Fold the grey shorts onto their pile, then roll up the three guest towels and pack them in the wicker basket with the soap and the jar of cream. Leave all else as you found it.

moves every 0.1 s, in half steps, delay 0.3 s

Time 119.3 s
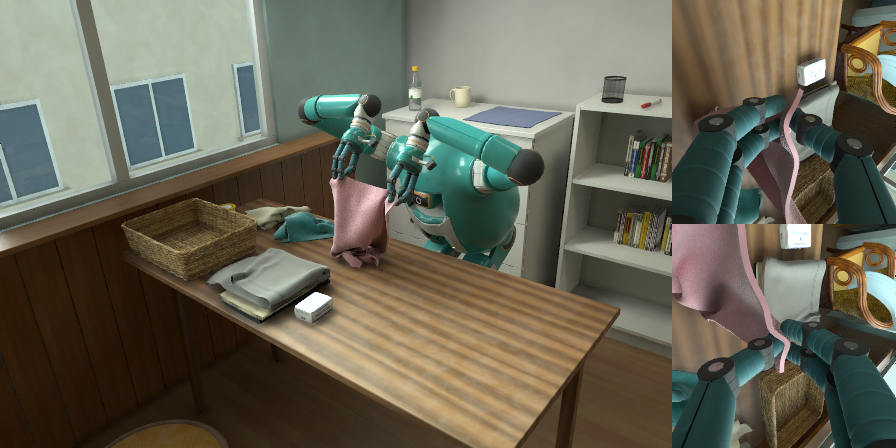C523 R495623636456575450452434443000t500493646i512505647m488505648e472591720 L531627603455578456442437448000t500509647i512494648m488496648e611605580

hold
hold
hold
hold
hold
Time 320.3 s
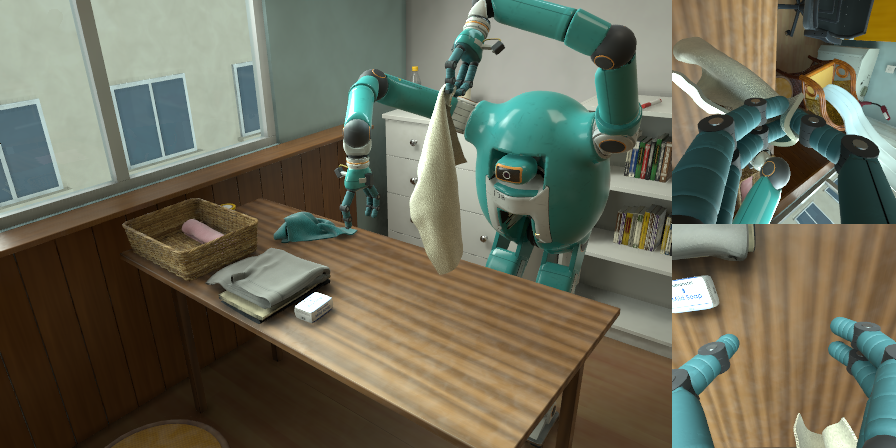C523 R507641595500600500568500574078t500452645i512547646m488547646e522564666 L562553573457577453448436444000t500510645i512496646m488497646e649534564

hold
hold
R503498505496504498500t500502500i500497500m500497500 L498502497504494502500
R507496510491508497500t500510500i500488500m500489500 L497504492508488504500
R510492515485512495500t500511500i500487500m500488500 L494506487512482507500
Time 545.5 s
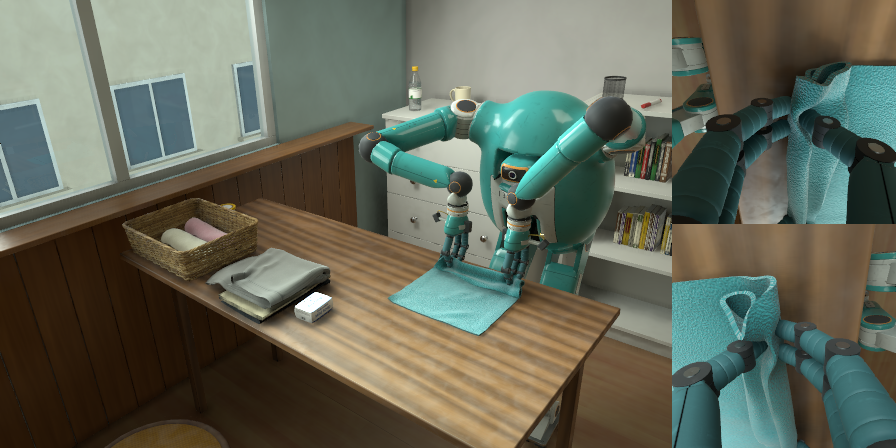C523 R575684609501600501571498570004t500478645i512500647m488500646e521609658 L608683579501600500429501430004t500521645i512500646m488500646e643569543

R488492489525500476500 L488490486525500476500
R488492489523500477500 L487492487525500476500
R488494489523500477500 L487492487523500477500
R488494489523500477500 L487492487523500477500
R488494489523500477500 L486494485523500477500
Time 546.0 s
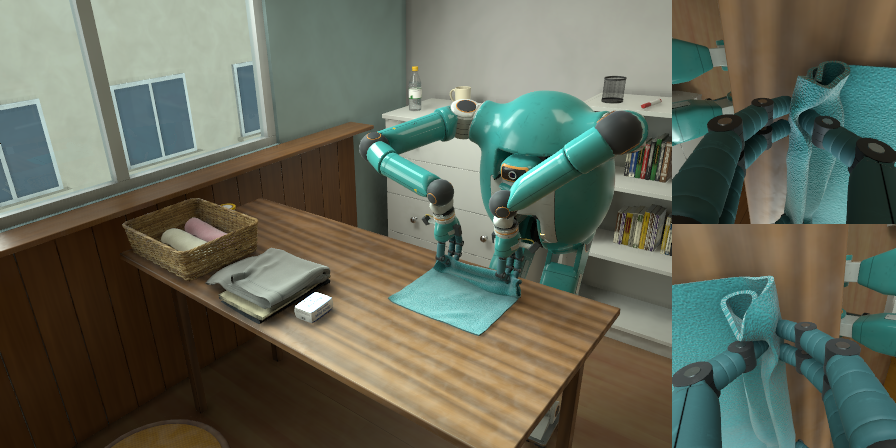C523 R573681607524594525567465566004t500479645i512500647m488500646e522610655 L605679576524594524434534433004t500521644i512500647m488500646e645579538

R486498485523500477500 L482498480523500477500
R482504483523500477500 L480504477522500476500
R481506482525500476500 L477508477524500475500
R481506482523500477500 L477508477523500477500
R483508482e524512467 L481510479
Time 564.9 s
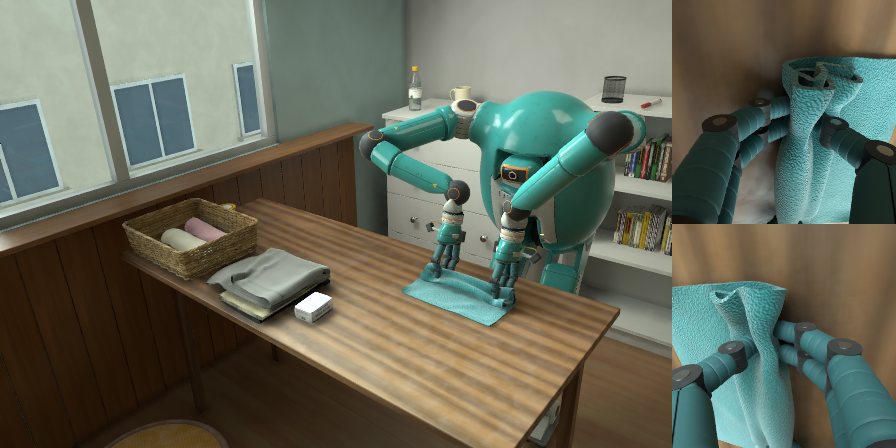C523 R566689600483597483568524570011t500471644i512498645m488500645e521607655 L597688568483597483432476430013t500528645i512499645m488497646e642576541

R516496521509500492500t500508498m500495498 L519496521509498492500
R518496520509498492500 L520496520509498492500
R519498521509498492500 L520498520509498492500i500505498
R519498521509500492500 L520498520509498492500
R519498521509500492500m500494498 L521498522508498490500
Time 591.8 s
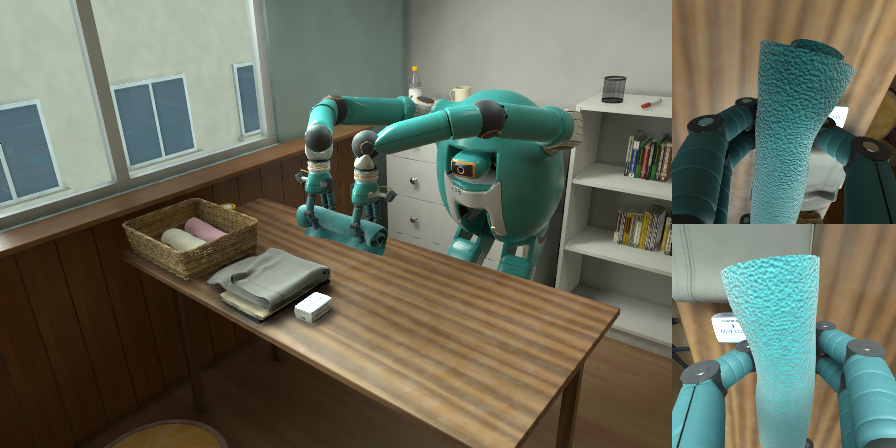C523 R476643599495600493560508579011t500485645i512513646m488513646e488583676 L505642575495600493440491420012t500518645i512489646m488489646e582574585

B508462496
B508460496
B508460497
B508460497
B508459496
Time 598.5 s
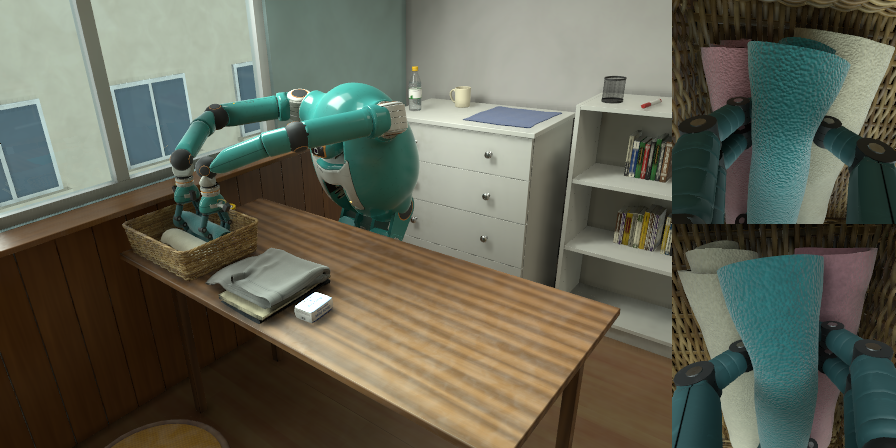C523 R362678687499600499567502575045t500468647i512530648m488530648e381600758 L389677661499600498433498425045t500533647i512471648m488471648e462600666

hold
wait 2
L499500498
R499500498
hold
hold
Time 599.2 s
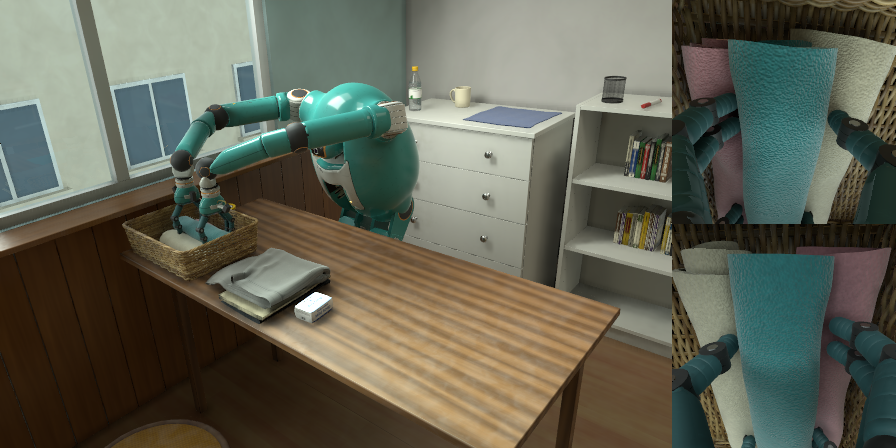C523 R362678687499600499567502575077t500452645i512546647m488546647e381600758 L389678661499600498433498425076t500547646i512454647m488455647e462601666

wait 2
L499500498
hold
R497500499
hold
L498498501
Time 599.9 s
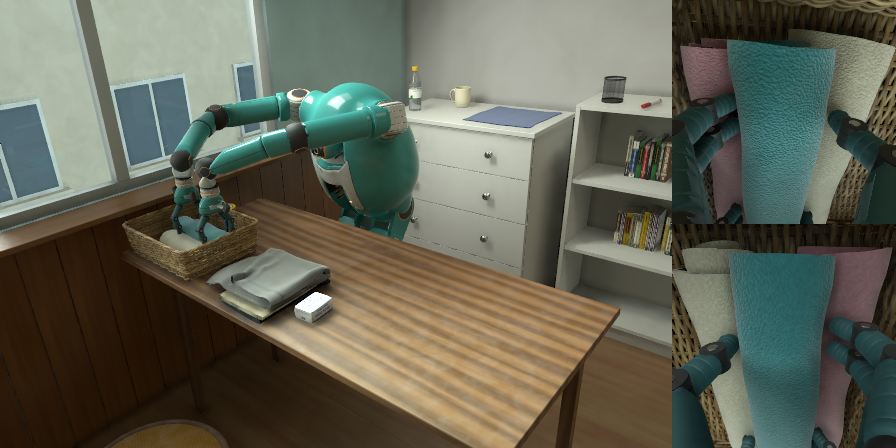C523 R362678687499600499567502575077t500452645i512546647m488546647e381600757 L389678660499600499433498425076t500547646i512454647m488455647e462601667

R500494500 L498494501
R500488500 L500488500
R500484500 L500486500
R500484500 L499484498
R500474500 L499474498
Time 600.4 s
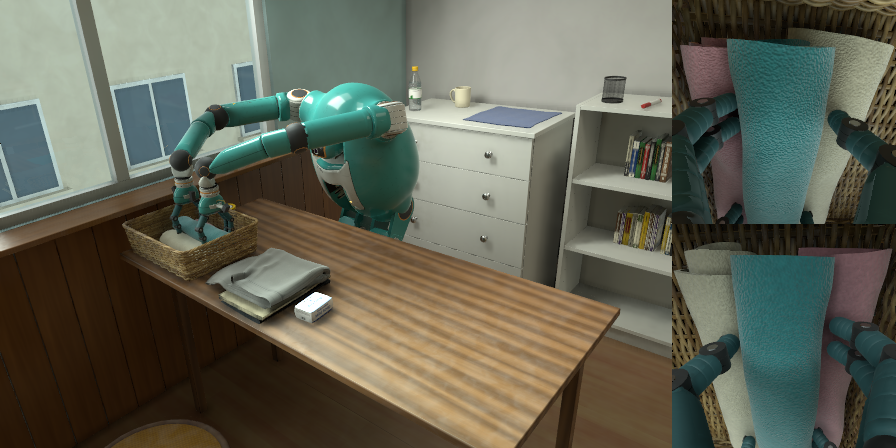C523 R362677687499600499567502575077t500452645i512546647m488546647e381600757 L389677660499600498433498425076t500547646i512454647m488454647e462600667

R500462500 L499462498
R500458500e499472503 L500456500
R502458499 L501458502
R500458500 L502458499
R500458500 L500458500
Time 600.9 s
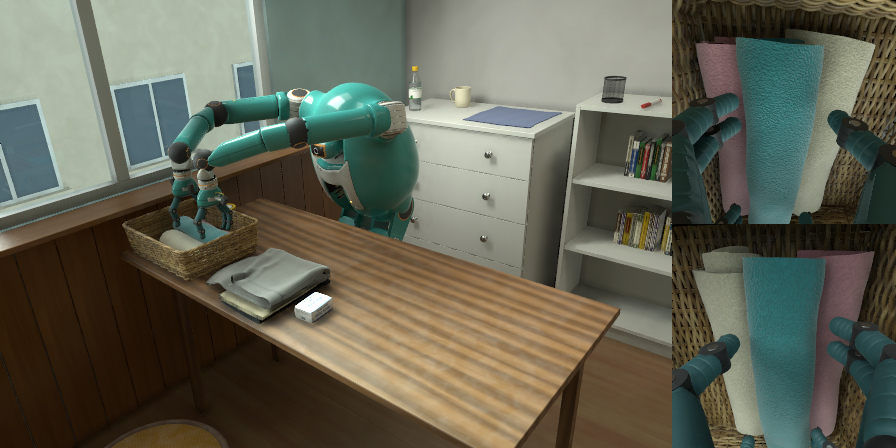C523 R362669687499600498567502575077t500452645i512546647m488546647e381595758 L388669660499600498433498425076t500547646i512454647m488454647e462595665

R500456500 L500456500
R500456500 L500456500
R500454500 L500454500
R498454501 L500454500
R498454501 L500454500
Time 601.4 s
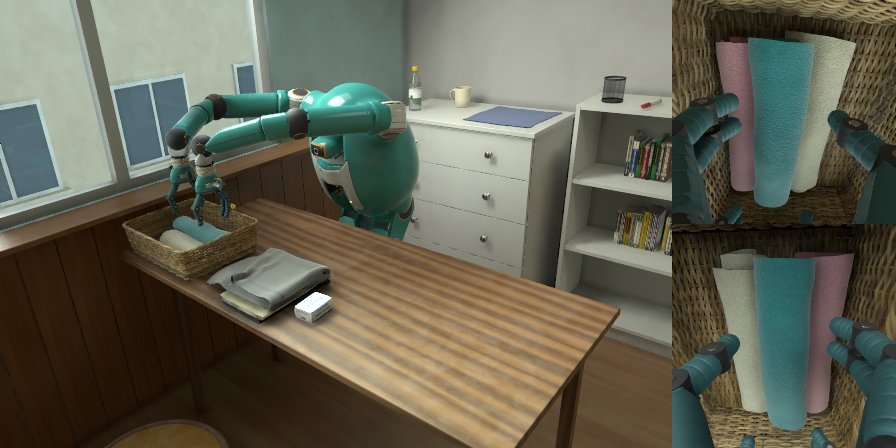C523 R362658687498600499566502575077t500452645i512546647m488546647e381590759 L389657660499600498433498425076t500547646i512454647m488454647e463588664

R499454498e505474497 L500454500
R500454500 L500452500
R500458500 L500458500
R501478502 L500478500
L500492500
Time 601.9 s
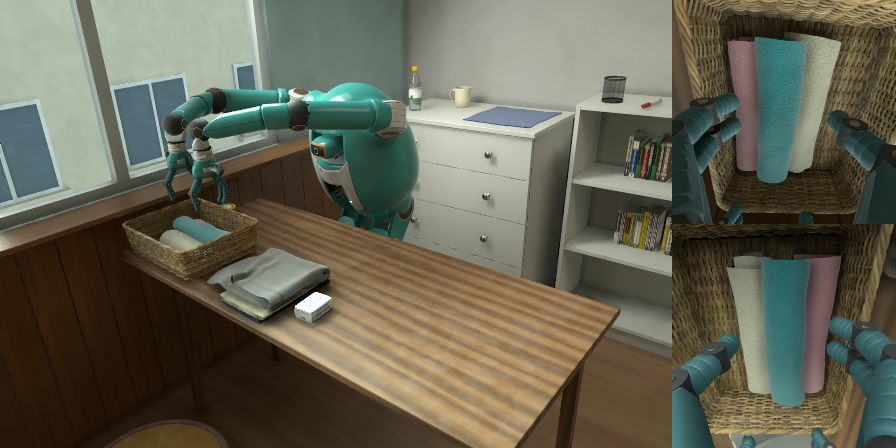C523 R362645687498600498567502575077t500452645i512546647m488546647e382583760 L389644660499600498433498425076t500547646i512454647m488454647e464581665

hold
hold
L513500487t500505500i500495500m500495500
L529502471498500497500t500513500i500486500m500486500
R501498497 L547502452497500495500t500522500i500479500m500479500
L561502443496500493500i500481500m500481500
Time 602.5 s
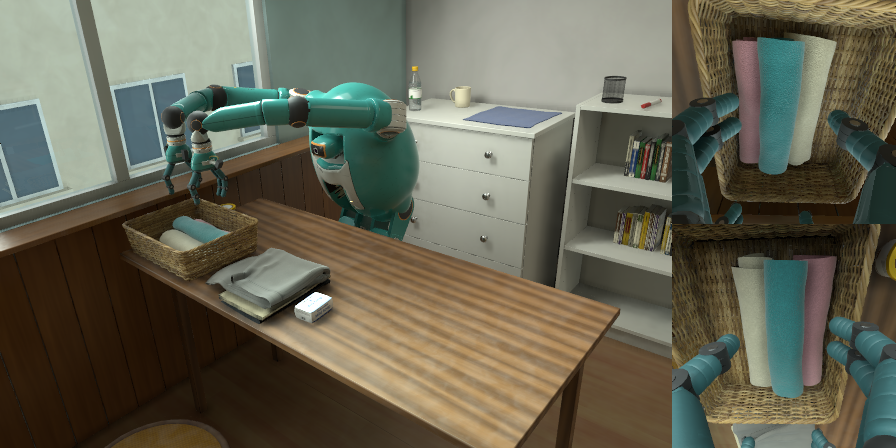C523 R362642687499600499567502575077t500452645i512546647m488546647e382582760 L389641660499600498433498426076t500547646i512454647m488454647e465579664

L565500438496500493500e546464446
L565502438496500493500t500505499
L564502437495500492500t500502500
L564502437495500492500
L561502436495500492500
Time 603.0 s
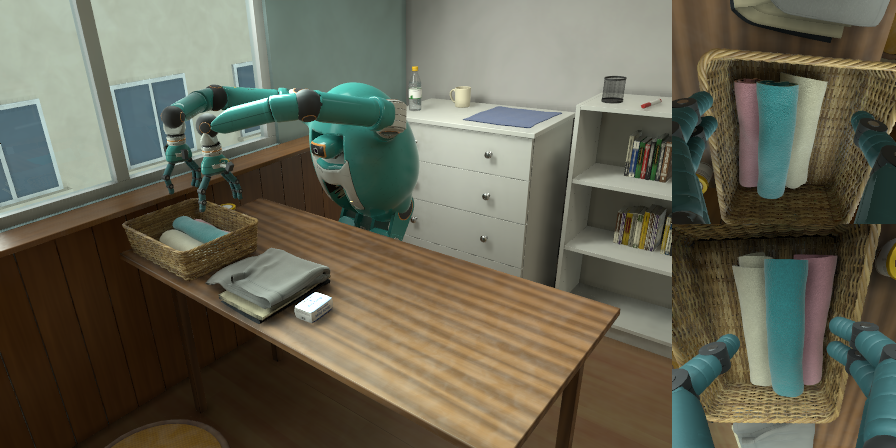C523 R362642687499600499566502575077t500452645i512546647m488546647e382582759 L403641646503600494433498426122t500570646i512430647m488431647e476571650

L561502436496500493500
L561504436496500493500
L561504436495500492500
L561504436495500492500
L559504437495500492500
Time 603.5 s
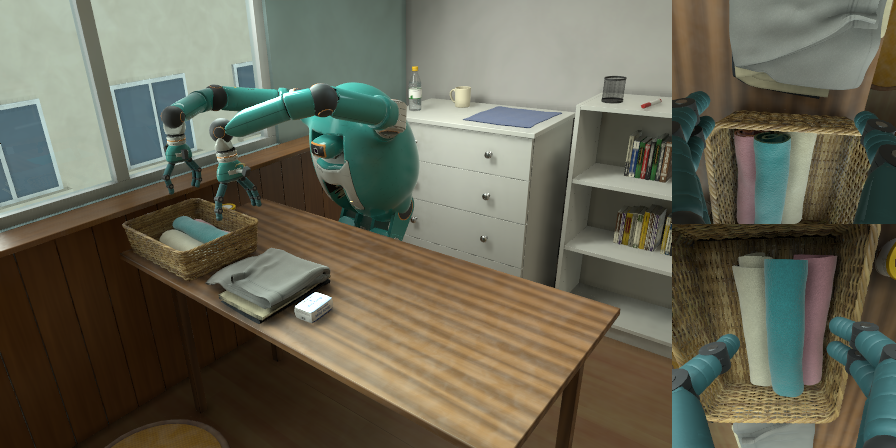C523 R362642687499600499566502575077t500452645i512546647m488546647e382582760 L419642628510599489433499426124t500571646i512430647m488430647e488567639

L559506437495500492500e536492481
L559506437496500493500
L556508437496500493500
L558514435496500493500
L558518435494500494500
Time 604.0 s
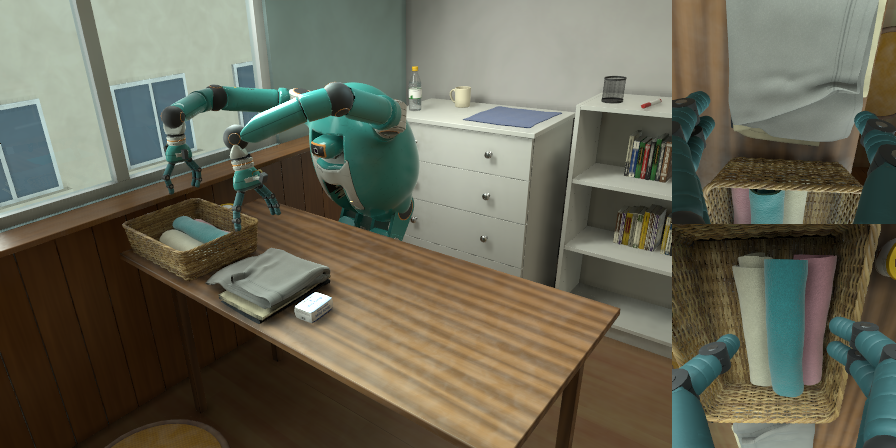C523 R362642687499600499566502575077t500452645i512546647m488546647e382582759 L435643610516597484433499426124t500571646i512430647m488430647e498566632

L555520435494500494500
L554524436496500493500
L554528436497500495500
L555532435497500495500
L554532436494500494500
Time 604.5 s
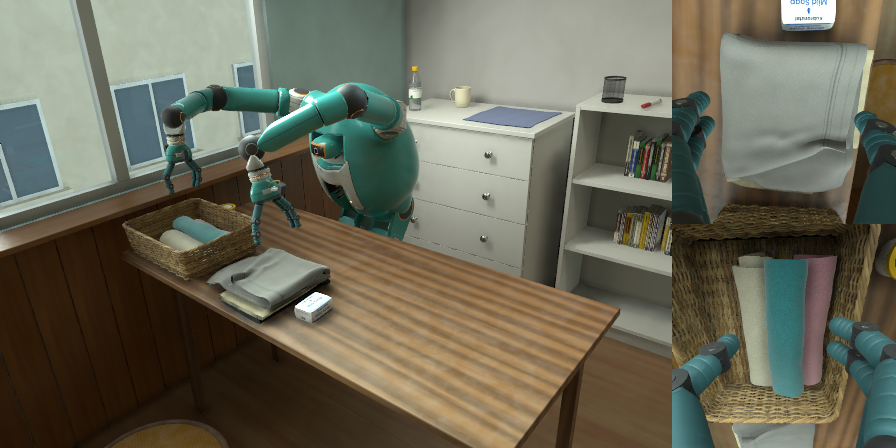C523 R362642687499600499566502575077t500452645i512546647m488546647e382582760 L450648592522596480433500426124t500571646i512430647m488430647e506569627

L553534434494500494500
L551536435494500494500
L551538435494500494500
L549538437494500494500
L543532448497500495500
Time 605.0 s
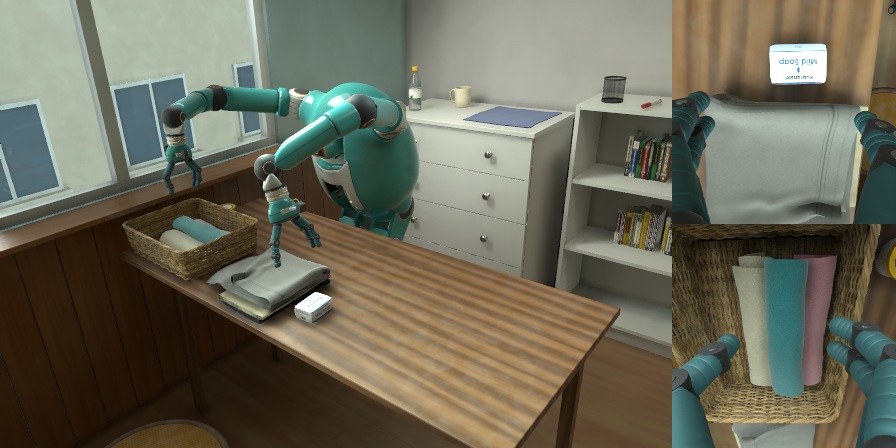C523 R362642687499600499566502575077t500452645i512546647m488546647e382582760 L464656574526594477433500426124t500571646i512430647m488430647e511577622

L528524462498500497500
L514512481
hold
hold
hold
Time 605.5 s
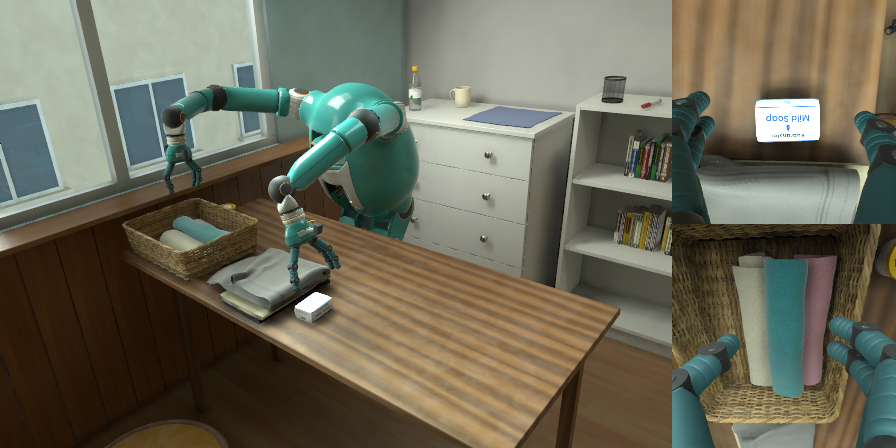C523 R362642687499600499566502575077t500452645i512546647m488546647e382582760 L475665560530592474433501426124t500571646i512430647m488430647e512584620

L496508501
L491518501500498500500
L486528504501494502500
L483534507499494503500
L487540506499494503500
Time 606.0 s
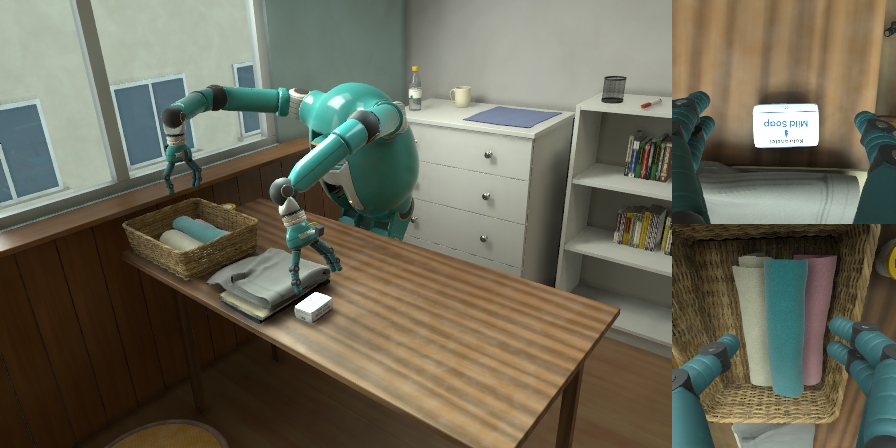C523 R362642687498600499566502575077t500452645i512546647m488546647e382582759 L475666560530592474433500426124t500571646i512430647m488430647e511586620

L491540504502494503500
L494540502
L496540501500498500500
L498542501
L500542500
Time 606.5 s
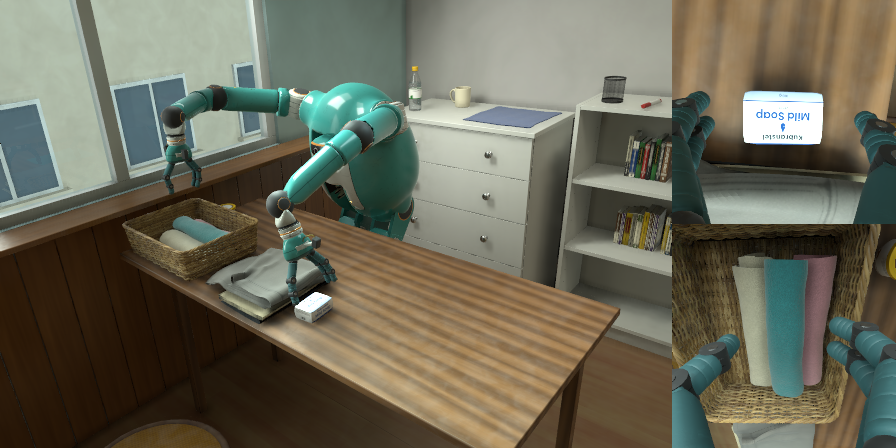C523 R362642687499600499566502575077t500452645i512546647m488546647e382582759 L471676562530593476438500422124t500571646i512430647m488430647e506594621

L500534500
L500524500
L500512500
hold
hold
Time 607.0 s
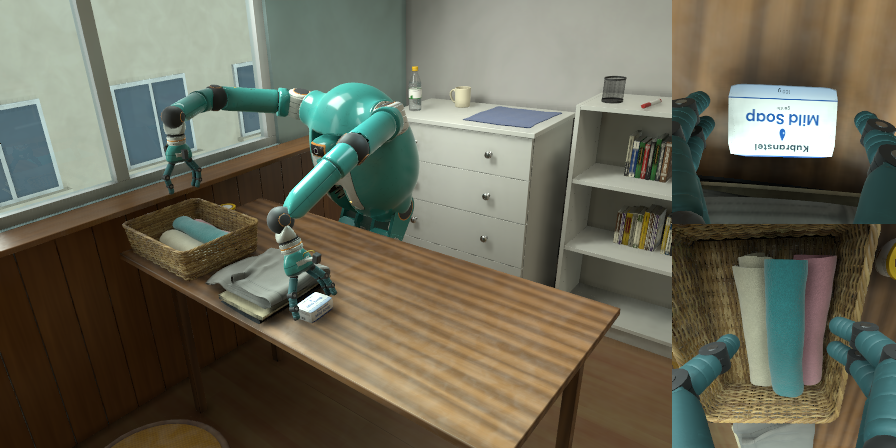C523 R362642687499600499566502575077t500452645i512546647m488546647e382582759 L471686562530592477438500421124t500571646i512430647m488430647e504601622

L500500500
Lt500495500i500503500m500503500
Lt500494500i500504500m500504500
Li500504500m500504500
Lt500497500i500504500m500504500
Li500504500m500504500
Lt500498500i500504500
Lt500498499i500503499m500503499
Lt500497499i500503499m500503499
Lt500497500i500504500m500504500
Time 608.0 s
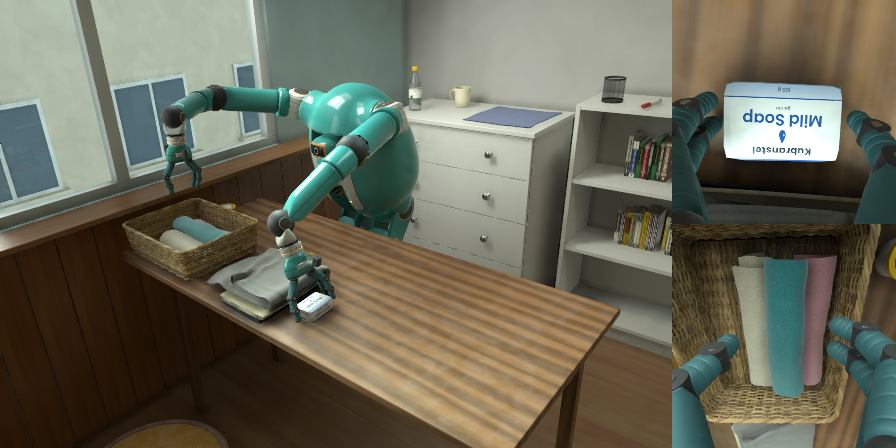C523 R362642687499600499566502575077t500452645i512546647m488546647e382582759 L471687562530592476438500421107t500563646i512439647m488439647e504602622

Lt500497500i500505500m500505500
Lt500497500i500505500m500505500
Lt500497500i500505500m500505500
Lt500497500i500505500m500505500
Lt500497500i500505500m500505500
Lt500496500i500505500m500505500
Lt500496500i500505500m500505500
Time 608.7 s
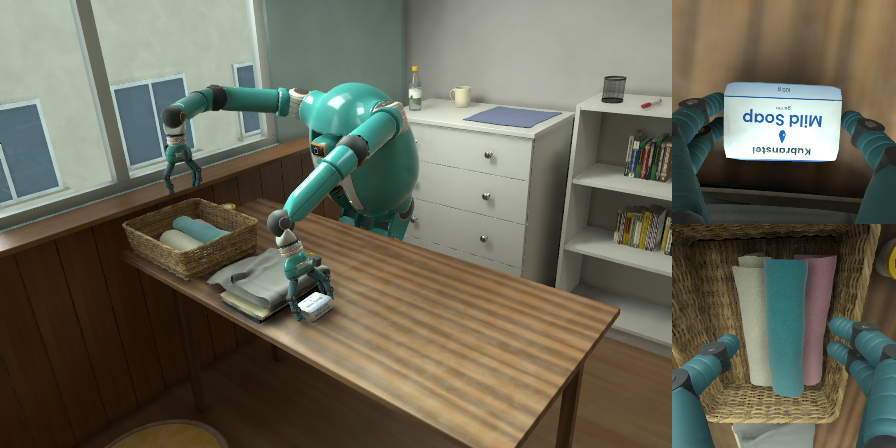C523 R362642687499600499566502575077t500452645i512546647m488546647e382582759 L471687562530592476438500421095t500558645i512446646m488446647e504602622

Lt500499500i500501500m500501500
Lt500495501i500504501m500504501
Lt500490501i500507500m500507500
Lt500488501i500510500m500509500
Lm500509500
Lt500487500i500511500m500511500
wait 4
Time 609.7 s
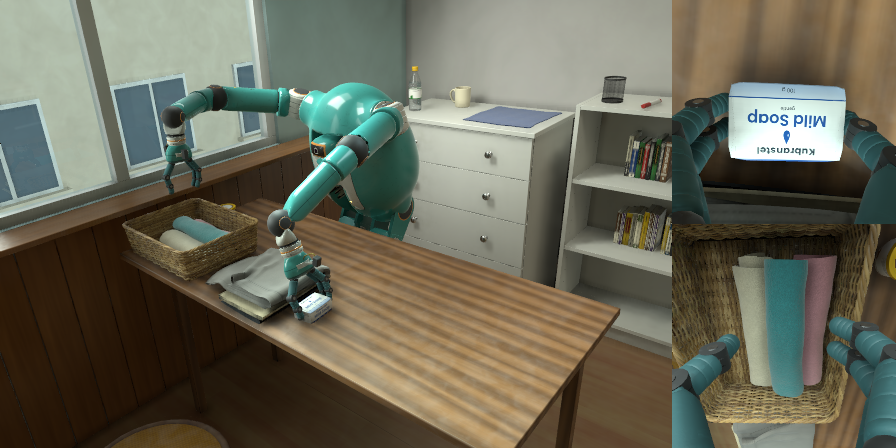C523 R362642687499600499566502575077t500452645i512546647m488546647e382582759 L471687562530592476438500421087t500554645i512450647m488451647e504602622

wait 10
R504502499499506498500 L502484499
R508502497496512498500 L505466497
R513500494494518499500 L504444495
R517500493493524497500 L502434499500502500500
R517502493492526496500 L496428501500514500500
R517504493492526496500 L489430505500524500500
R519502492492524498500e498494511 L478430510500530500500
